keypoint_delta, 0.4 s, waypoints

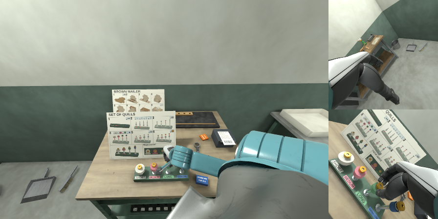R 22 585 346, 0 100 0, -26 0 97, 21, tips 13 28 124, 24 64 125, 7 64 126. L -540 311 -206, -1 100 1, 97 1 -25, 96, tips 15 12 123, 21 -106 124, 4 -106 125. Base. Head -46 36. Camera 1542, 0 59 81, 100 0 0

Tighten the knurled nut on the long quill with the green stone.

R500501499529499519468499480t502499500i499502500m500502500 L501500500499500500499500500 B500500500 E501500
